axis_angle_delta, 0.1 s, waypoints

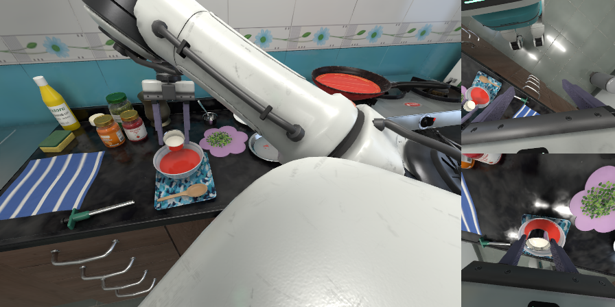R 507 -330 107, -16 29 -94, -69 -71 -11, 63. L 372 89 321, 0 0 -100, 0 100 0, 128. Camera 118 -68 456, 42 -60 -68, -82 -57 0

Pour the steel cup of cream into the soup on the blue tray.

right position: 0.7 0.2 0.0; rotation: -0.30 -0.79 0.54 16.3; gripper: 4.8
left position: 0.0 0.0 0.0
